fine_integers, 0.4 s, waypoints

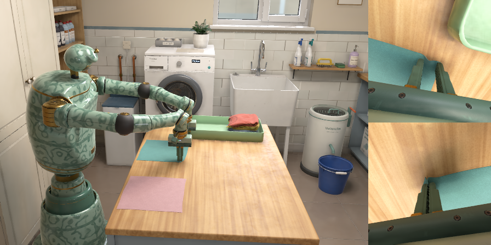R 620 -108 14, 0 1 -100, -100 2 0, 2. L 638 96 14, 0 -1 -100, 100 -3 0, 24. Base. Camera 702 -1603 778, -4 93 -36, 100 5 1
62037,-10779,1364,-21984,22321,46,201,63825,9632,1370,22417,21839,-82,2433,0,0,0

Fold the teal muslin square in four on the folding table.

62019,-10768,1003,-22018,22328,59,443,63344,9683,1112,22414,21828,-55,2700,-1,-18,-1
